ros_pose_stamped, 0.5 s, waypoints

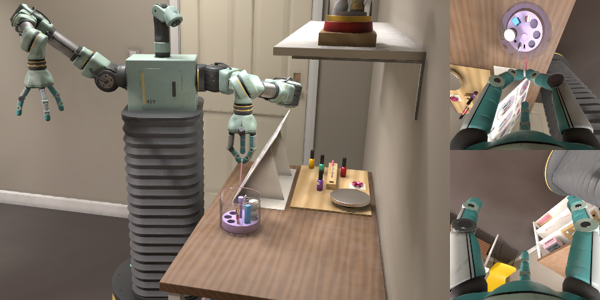R 354 -382 328, 0 0 -100, 0 100 0, 142, tips 0 -82 147, 71 41 147, -71 41 147. L 524 305 221, 0 0 -100, 44 -90 0, 50, tips 0 9 146, 7 -5 147, -71 -41 146. Base. Camera 1986 242 730, -95 1 -31, 0 100 1
right_pose: {position: {x: 0.3545, y: -0.3824, z: 0.3283}, orientation: {x: 0.000, y: -1.000, z: -0.001, w: 0.001}}
right_gripper: {position: 0.1421}
right_thumb: {thumb_x: 0.0000, thumb_y: -0.0818, thumb_z: 0.1467}
right_index: {index_x: 0.0707, index_y: 0.0408, index_z: 0.1467}
right_middle: {middle_x: -0.0707, middle_y: 0.0408, middle_z: 0.1467}
left_pose: {position: {x: 0.5239, y: 0.3053, z: 0.2208}, orientation: {x: 0.975, y: 0.224, z: 0.001, w: 0.001}}
left_gripper: {position: 0.0501}
left_thumb: {thumb_x: 0.0000, thumb_y: 0.0085, thumb_z: 0.1465}
left_index: {index_x: 0.0067, index_y: -0.0047, index_z: 0.1473}
left_middle: {middle_x: -0.0713, middle_y: -0.0412, middle_z: 0.1462}
base: {forward: 0.0000, left: 0.0000, turn_left: 0.000}

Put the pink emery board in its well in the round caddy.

right_pose: {position: {x: 0.3544, y: -0.3823, z: 0.3283}, orientation: {x: 0.000, y: -1.000, z: -0.001, w: 0.000}}
left_pose: {position: {x: 0.5259, y: 0.3067, z: 0.1571}, orientation: {x: 0.986, y: 0.163, z: -0.002, w: -0.030}}
left_gripper: {position: 0.0351}
left_thumb: {thumb_x: 0.0000, thumb_y: 0.0035, thumb_z: 0.1448}
left_index: {index_x: 0.0008, index_y: 0.0020, index_z: 0.1432}
left_middle: {middle_x: -0.0710, middle_y: -0.0410, middle_z: 0.1463}
